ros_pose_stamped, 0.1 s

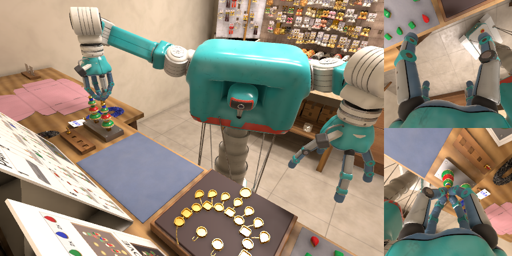R 349 -432 145, 1 0 -100, -55 -84 -1, 6, tips 0 -10 123, 9 0 123, 0 10 123, -10 0 123. L 485 202 120, -1 0 -100, 0 -100 0, 126, tips 0 73 123, 73 0 123, 0 -73 123, -73 0 123. Base. Camera 893 -3 431, -83 -20 -53, -25 97 3
right_pose: {position: {x: 0.3488, y: -0.4323, z: 0.1451}, orientation: {x: -0.959, y: 0.285, z: -0.005, w: 0.004}}
right_gripper: {position: 0.0060}
right_thumb: {thumb_x: 0.0000, thumb_y: -0.0097, thumb_z: 0.1227}
right_index: {index_x: 0.0094, index_y: 0.0000, index_z: 0.1228}
right_middle: {middle_x: 0.0000, middle_y: 0.0097, middle_z: 0.1227}
right_ring: {ring_x: -0.0096, ring_y: 0.0000, ring_z: 0.1226}
left_pose: {position: {x: 0.4854, y: 0.2021, z: 0.1203}, orientation: {x: -1.000, y: 0.000, z: 0.003, w: 0.000}}
left_gripper: {position: 0.1261}
left_thumb: {thumb_x: 0.0000, thumb_y: 0.0727, thumb_z: 0.1231}
left_index: {index_x: 0.0728, index_y: 0.0000, index_z: 0.1231}
left_middle: {middle_x: 0.0000, middle_y: -0.0728, middle_z: 0.1231}
left_ring: {ring_x: -0.0728, ring_y: 0.0000, ring_z: 0.1231}
base: {forward: 0.0000, left: 0.0000, turn_left: 0.000}

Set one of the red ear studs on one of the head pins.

right_pose: {position: {x: 0.3483, y: -0.4326, z: 0.1458}, orientation: {x: -0.955, y: 0.295, z: -0.004, w: 0.003}}
right_gripper: {position: 0.0000}
right_thumb: {thumb_x: 0.0000, thumb_y: -0.0052, thumb_z: 0.1202}
right_index: {index_x: 0.0029, index_y: -0.0005, index_z: 0.1198}
right_middle: {middle_x: 0.0000, middle_y: 0.0037, middle_z: 0.1197}
right_ring: {ring_x: -0.0036, ring_y: -0.0005, ring_z: 0.1196}
left_pose: {position: {x: 0.4853, y: 0.2020, z: 0.1203}, orientation: {x: -1.000, y: 0.000, z: 0.003, w: 0.000}}
base: {forward: 0.0001, left: -0.0001, turn_left: 0.000}
